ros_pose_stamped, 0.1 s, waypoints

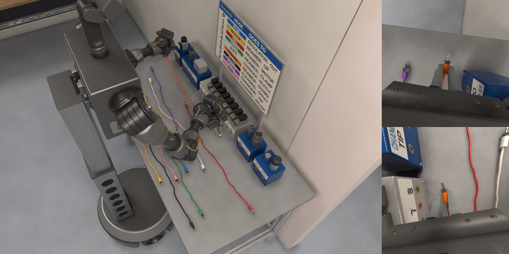R 506 -143 59, 6 -29 -95, -99 -12 -3, 14. L 509 545 62, 4 31 -95, 99 -12 0, 14. Base. Camera -53 -906 1437, 26 51 -82, 89 -46 0
right_pose: {position: {x: 0.5056, y: -0.1430, z: 0.0587}, orientation: {x: 0.739, y: -0.657, z: 0.121, w: 0.089}}
right_gripper: {position: 0.0135}
left_pose: {position: {x: 0.5085, y: 0.5452, z: 0.0624}, orientation: {x: -0.739, y: -0.655, z: -0.118, w: 0.103}}
left_gripper: {position: 0.0135}
base: {forward: 0.0000, left: 0.0000, turn_left: 0.000}

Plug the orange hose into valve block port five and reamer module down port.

right_pose: {position: {x: 0.5005, y: -0.1744, z: 0.0806}, orientation: {x: 0.791, y: -0.594, z: 0.133, w: 0.069}}
right_gripper: {position: 0.0002}
left_pose: {position: {x: 0.5015, y: 0.5042, z: 0.0838}, orientation: {x: -0.786, y: -0.599, z: -0.121, w: 0.097}}
left_gripper: {position: 0.0000}
base: {forward: -0.0002, left: 0.0000, turn_left: -0.001}
